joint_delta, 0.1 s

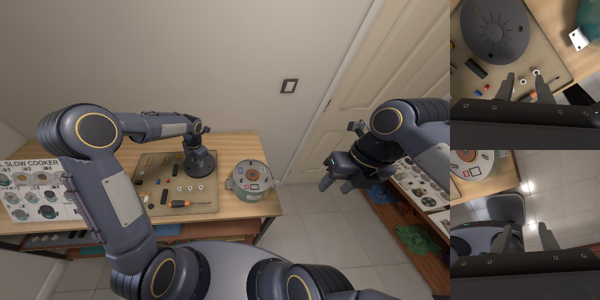R joints -6 -15 5 106 -18 92 11, 282 -263 1223, 0 0 -100, 0 -100 0, 48. L joints -7 29 1 97 -24 58 -12, 474 185 1027, 0 0 -100, -56 -83 0, 37. Torso joints 579. Base. Camera 51 8 1592, 67 7 -74, 11 -99 0

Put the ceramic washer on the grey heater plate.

L560489478500506482463500 B500500500
